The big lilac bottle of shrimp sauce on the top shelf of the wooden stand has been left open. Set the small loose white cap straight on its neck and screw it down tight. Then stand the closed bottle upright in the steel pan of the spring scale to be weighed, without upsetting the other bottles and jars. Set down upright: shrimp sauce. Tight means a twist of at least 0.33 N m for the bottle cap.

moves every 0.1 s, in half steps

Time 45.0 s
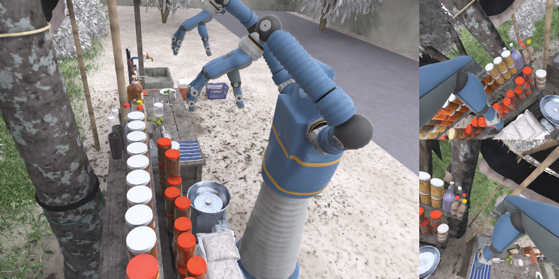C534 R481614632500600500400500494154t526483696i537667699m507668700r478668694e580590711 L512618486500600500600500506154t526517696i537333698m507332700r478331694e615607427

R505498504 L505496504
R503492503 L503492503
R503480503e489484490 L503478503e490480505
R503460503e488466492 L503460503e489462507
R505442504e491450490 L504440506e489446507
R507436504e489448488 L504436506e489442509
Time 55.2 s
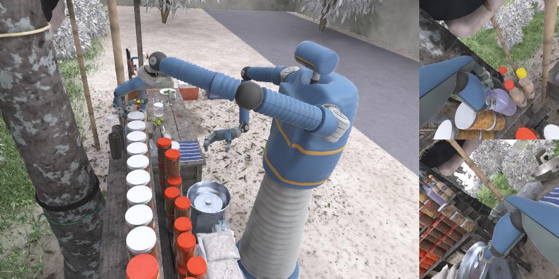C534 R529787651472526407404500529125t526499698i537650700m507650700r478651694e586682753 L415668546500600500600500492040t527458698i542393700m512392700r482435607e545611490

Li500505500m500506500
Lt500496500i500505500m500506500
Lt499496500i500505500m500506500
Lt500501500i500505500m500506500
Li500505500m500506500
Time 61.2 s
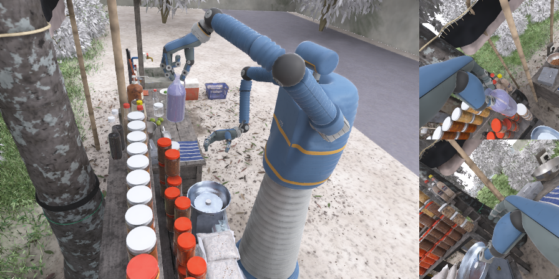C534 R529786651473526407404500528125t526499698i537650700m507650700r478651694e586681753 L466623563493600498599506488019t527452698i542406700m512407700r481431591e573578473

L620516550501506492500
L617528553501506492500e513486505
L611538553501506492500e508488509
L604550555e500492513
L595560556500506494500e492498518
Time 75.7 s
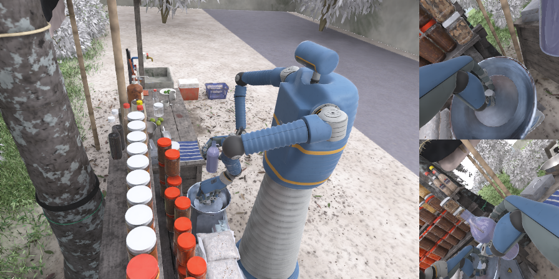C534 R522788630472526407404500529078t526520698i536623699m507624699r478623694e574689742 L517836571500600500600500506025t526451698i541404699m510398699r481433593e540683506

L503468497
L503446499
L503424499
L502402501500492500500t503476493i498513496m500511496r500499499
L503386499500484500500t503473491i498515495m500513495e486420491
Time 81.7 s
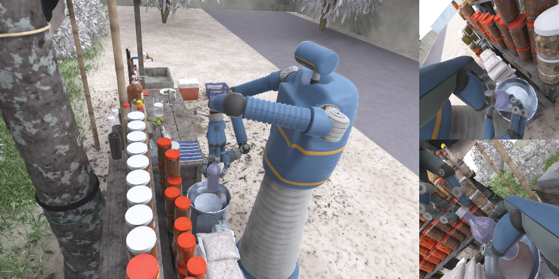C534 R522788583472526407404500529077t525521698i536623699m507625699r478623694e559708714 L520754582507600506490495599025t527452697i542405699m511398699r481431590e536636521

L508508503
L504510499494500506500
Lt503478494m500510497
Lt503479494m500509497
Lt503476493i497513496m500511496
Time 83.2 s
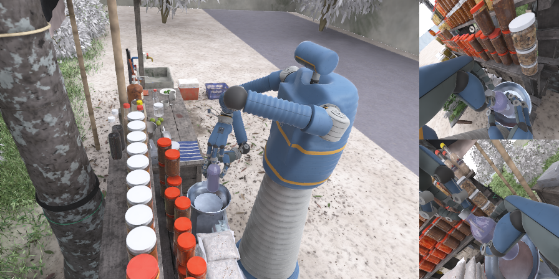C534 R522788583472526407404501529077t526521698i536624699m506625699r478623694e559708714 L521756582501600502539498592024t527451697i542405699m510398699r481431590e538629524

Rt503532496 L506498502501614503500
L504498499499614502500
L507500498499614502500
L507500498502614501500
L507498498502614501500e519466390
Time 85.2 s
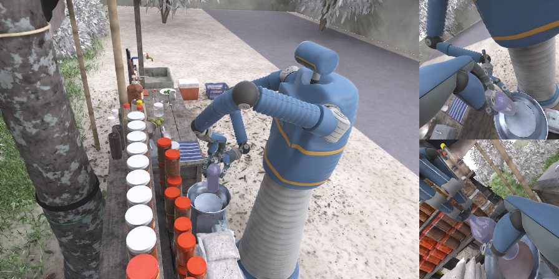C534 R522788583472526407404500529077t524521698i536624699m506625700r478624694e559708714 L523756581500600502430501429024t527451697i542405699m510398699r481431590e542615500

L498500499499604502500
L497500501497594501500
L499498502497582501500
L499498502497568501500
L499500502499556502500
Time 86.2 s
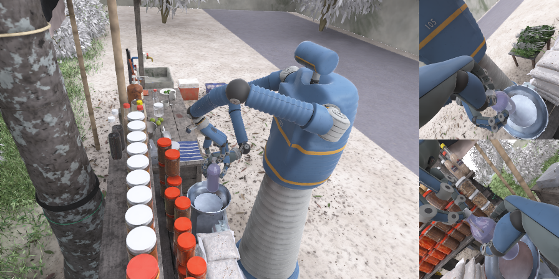C534 R522788583471526408405500530077t525521698i536624699m506625700r478623693e559708714 L522756581501600501402501520023t533451697i541404699m510400698r481431590e540623528

L502500501499530502500e498522529
L500500500499524502500
L502500501499518502500t491470490m501509496e494528511
L502498501500514500500
L503498499502514501500t488471490
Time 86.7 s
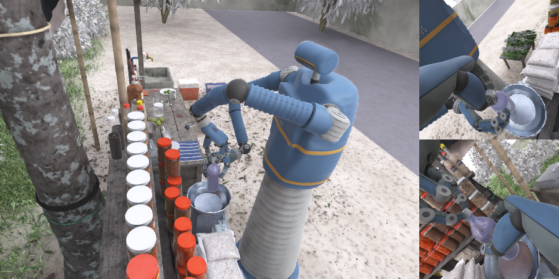C534 R522788583471526408405500531077t526521698i536624699m506625699r478623693e559709714 L521757581501600501407500537023t535451697i541403700m510402698r481431590e540625530

R503496499500500500500 L503496497500500500500
R503496499 L505496498
Lt486471490
hold
hold
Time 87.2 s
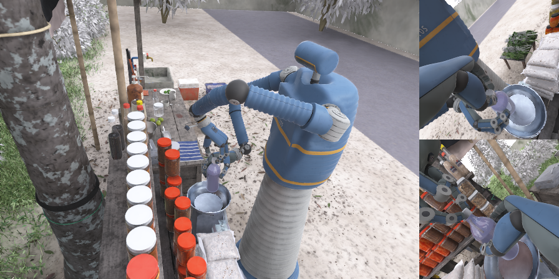C534 R522788583469526409405500532077t526521698i536623699m507625699r478623693e559709713 L521757581501600500407501536023t534451697i541403699m510401698r481431590e539625530

Lt495475492i498516494m501508497
Lt494488497i499507498m500504499
Lt499500500i500499500m500499500
Lt499502500i499498500m500498500
Lt499502500i500498500m500497500
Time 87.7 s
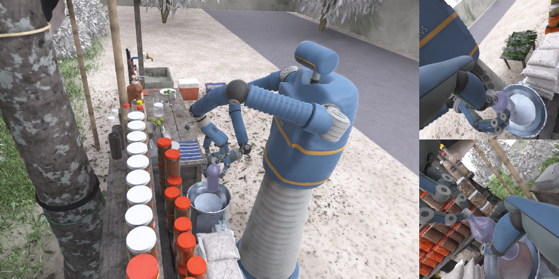C534 R522789583470526408405500532077t525521698i536623699m507625699r478623693e559709713 L521757581501600500407501537027t536453698i542401700m510400698r481431590e539625530

Lt498503500i500497500m500496500
Lt496507500i500490500m500492500r500502505
Lt494506500i500491500m501492501r500502508
Lt494503500m501496501r500502508
Lr500501509
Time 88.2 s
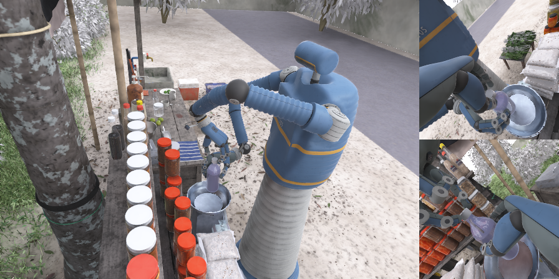C534 R522789583471526408405500531077t525521698i536623699m507625699r478623693e559709713 L521756581501600500407501538043t529460698i542391700m511390699r481433597e540625530

Lt498501500i500498500m500499500r500502508
L505486498t499510500i500490500m500490500r500502506
L507468498t499514500i500486500m500486500r500501503
L511442499
L513424498
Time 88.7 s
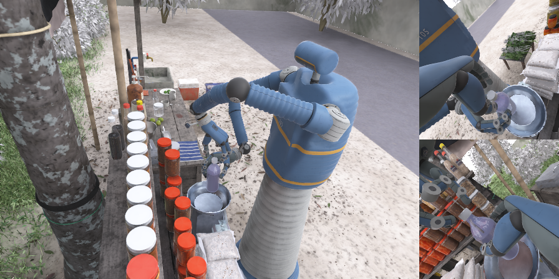C534 R522789583471526408405500531077t525521698i536623699m507625699r478623693e559709713 L522754581501600500407500538066t527471698i542379700m511379699r482435606e540621529

R502498494 L514420496
R500506487t505532495m501492498r500496500 L512426496
R495520477 L510444497
R491534470 L507460498
R488546462 L505478498
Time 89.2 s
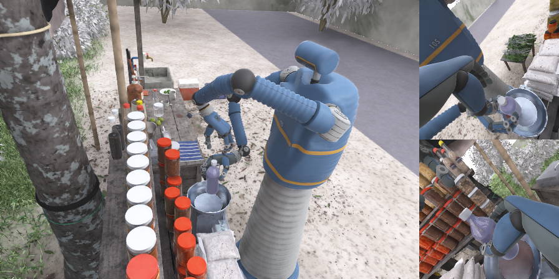C534 R521793580471526408405500530077t525521698i536623699m507625699r478624694e558712709 L524738581500600501407500538072t527474698i542376700m511377699r482435606e543611526

R486554459
R488554462
R493552470
R496546480
R498540487e508524475
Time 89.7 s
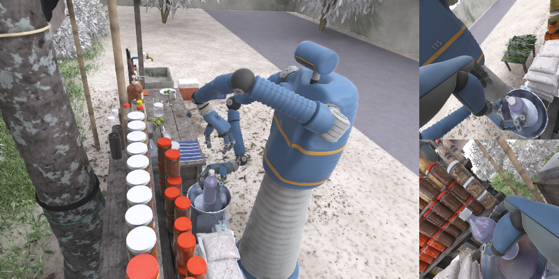C534 R518806572471525408405500530077t525521698i536623699m507625699r478624694e559720698 L524737581501600500407501538072t527474698i542376700m511377699r482435606e544611527

R500534494 L505496498
R501524496
R503516499
R503506499
R503500499
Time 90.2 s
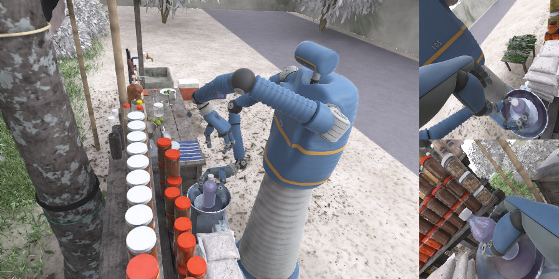C534 R518813571471525408405500530077t525521698i536623699m507625699r478624694e561724694 L524736581501600500407501538072t527474698i542376700m511377699r482435606e544611527

hold
hold
hold
Rt504521498i500489499m500495499r500497499
R503498499t501505500i500497500m500499500r500499500
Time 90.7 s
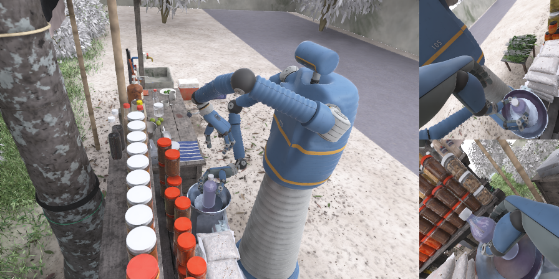C534 R518813571471526408405500531078t525521698i536624699m507625700r478624694e561724694 L524736581501600500407501538072t527474698i542376700m511377699r482435606e544611527

Rt500499500i500501500m500501500r500501500
Rt500498500i500502500m500502500r500503500
Rt500498500i500503500m500503500r500504500
Rt501497500i500506500m500505500r500507500
Rt502490500i500515500m500514500r500514500
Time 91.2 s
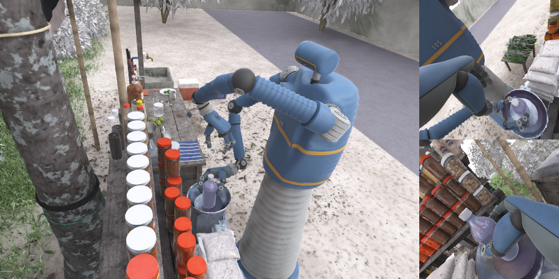C534 R518813571471526408405500531086t525516698i536628700m507629700r478628694e561724694 L524736581501600500407501538072t527474698i542376700m511377699r482435606e544611527

Rm500512500
Rt501495500i501507500m500507500
Rt500500499
R504496501t500495500i500505500m500506500r501507500
R508494509t500490500i500511500m500511500r501512500
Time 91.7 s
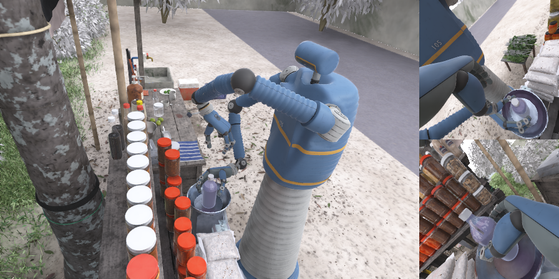C534 R518813572471526408405500531114t526505698i537644700m507645700r478645694e561724695 L524737581501600500407501538072t527474698i542376700m511377699r482435606e544611527

R510490520
R515486537
R520480553
R525474570
R530466580
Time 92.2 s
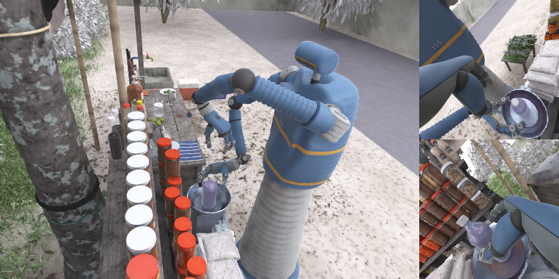C534 R521809583470527408405500531128t526498698i537652700m507652700r478653694e561720703 L524737581501600500407501538072t527474698i542376700m511377699r482435606e544611527

R531458587e515458579
R530450586e518452582
R528450579e518452576
R525452568e516454565
R520460553
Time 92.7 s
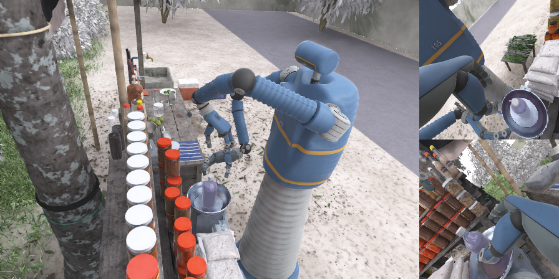C534 R527799601470528409405501531128t526498698i537652700m507652700r478653694e565710720 L524736581501600500407501538072t527474698i542376700m511377699r482435606e544611526

R515466541
R513476530
R510482520
hold
hold
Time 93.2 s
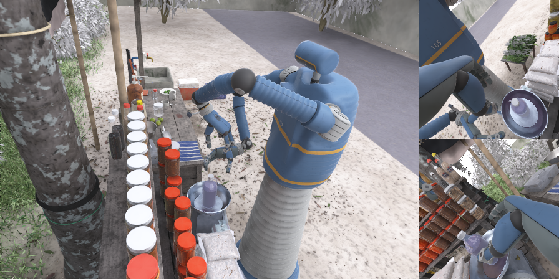C534 R529796607471527408405501531128t526498698i537652700m507652700r478653694e568705727 L524737581501600500407501538072t527474698i542376700m511377699r482435606e544611526

hold
hold
hold
hold
hold
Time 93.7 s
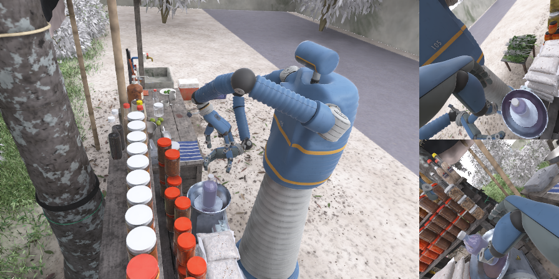C534 R529796607471526408405500531128t526498698i537652700m507652700r478653694e568705727 L524736581501600500407501538072t527474698i542376700m511377699r482435606e544611526

hold
hold
hold
hold
hold
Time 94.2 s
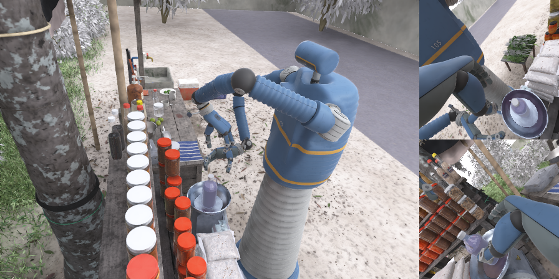C534 R529796607471526408405500531128t526498698i537652700m507652700r478653694e568705727 L524736581501600500407501538072t527474698i542376700m511377699r482435606e544611526

done
